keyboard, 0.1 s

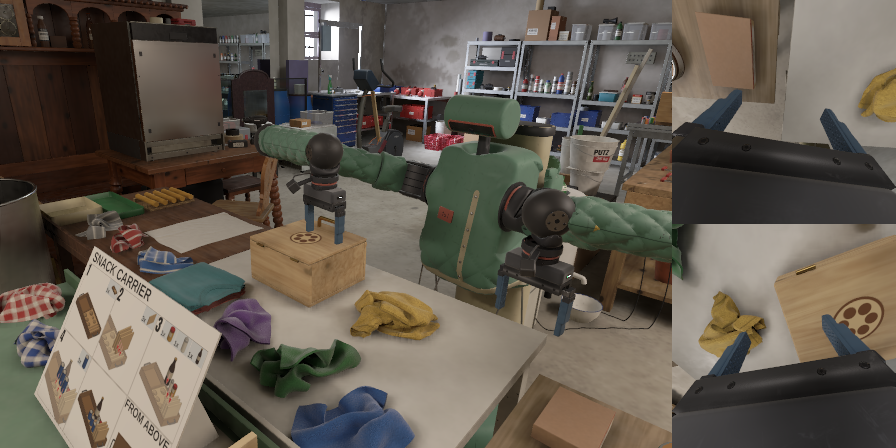R -22 415 1060, 0 100 0, -67 0 74, 100. L 384 458 755, 0 100 0, -64 0 77, 110. Camera 616, 1 35 94, 100 -2 0

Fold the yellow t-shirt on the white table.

R> d6 f1 s21 q1
